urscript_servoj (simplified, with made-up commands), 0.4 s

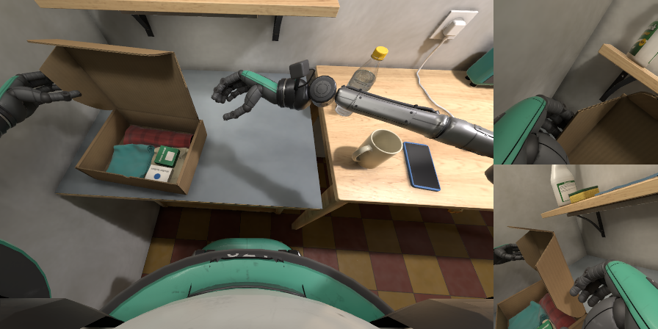R joints 65 48 -78 108 113 -17 10, 457 58 212, -29 81 -52, 87 44 21, 42, tips 15 19 124, 21 76 125, 4 75 125, -12 76 122, -28 78 109. L joints -38 67 33 103 132 -14 12, 513 440 221, 57 -74 -36, -79 -61 -1, 50, tips 15 -14 124, 20 -79 125, 4 -80 126, -12 -80 121, -27 -82 110. Torso joints 235. Base. Head 0 55. Camera 128 0 546, 46 0 -89, 0 -100 0
right: servoj([1.1385, 0.8295, -1.3591, 1.8803, 1.9737, -0.2990, 0.1761])
right: rq_move(145)
right: set_thumb([0.015, 0.019, 0.124])
right: set_index([0.021, 0.076, 0.125])
right: set_middle([0.004, 0.075, 0.125])
right: set_ring([-0.012, 0.076, 0.122])
right: set_little([-0.028, 0.078, 0.109])
left: servoj([-0.6648, 1.1670, 0.5842, 1.8038, 2.3091, -0.2501, 0.2088])
left: rq_move(122)
left: set_thumb([0.015, -0.014, 0.124])
left: set_index([0.020, -0.079, 0.125])
left: set_middle([0.004, -0.080, 0.126])
left: set_ring([-0.012, -0.080, 0.121])
left: set_little([-0.027, -0.082, 0.110])
set_torso([0.235])
set_base([0.000, 0.000, 0.0000])
set_head([0.0012, 0.9592])

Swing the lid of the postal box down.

right: servoj([1.1438, 0.8207, -1.3586, 1.8519, 2.0183, -0.2263, 0.3116])
right: rq_move(144)
right: set_thumb([0.015, 0.018, 0.124])
left: rq_move(123)
left: set_thumb([0.015, -0.015, 0.124])
left: set_index([0.021, -0.079, 0.126])
left: set_ring([-0.012, -0.081, 0.121])
